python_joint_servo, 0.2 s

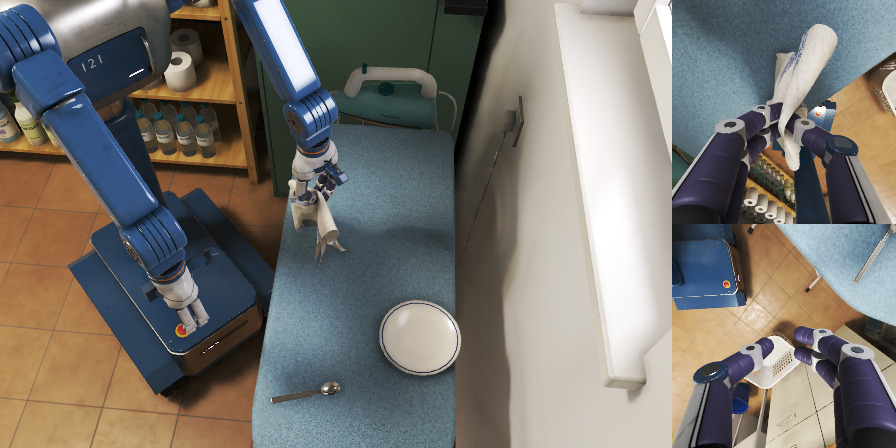R joints 133 -11 80 9 -52 2, 618 -151 1063, 0 0 -100, 100 0 0, 20, tips 0 -19 145, 12 18 146, -12 18 147. L joints 140 -7 101 7 -38 91, 548 192 1034, 1 2 -100, 3 -100 -2, 0, tips 0 8 146, 12 -5 147, -12 -5 148. Torso joints 817. Camera 1171 -270 2063, -44 36 -82, 64 77 0
right.servo_j([2.326, -0.183, 1.394, 0.156, -0.912, 0.042])
right.gripper.move(0.020)
right.move_thumb(0.000, -0.019, 0.145)
right.move_index(0.012, 0.018, 0.146)
right.move_middle(-0.012, 0.018, 0.147)
left.servo_j([2.447, -0.130, 1.761, 0.123, -0.661, 1.594])
left.gripper.move(0.000)
left.move_thumb(0.000, 0.008, 0.146)
left.move_index(0.012, -0.005, 0.147)
left.move_middle(-0.012, -0.005, 0.148)
torso.move(0.817)

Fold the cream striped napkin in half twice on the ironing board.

right.gripper.move(0.021)
right.move_thumb(0.000, -0.020, 0.145)
right.move_middle(-0.012, 0.018, 0.146)
left.servo_j([2.491, -0.115, 1.789, 0.106, -0.681, 1.595])
left.move_thumb(0.000, -0.008, 0.139)
left.move_index(0.012, 0.008, 0.142)
left.move_middle(-0.012, 0.009, 0.142)
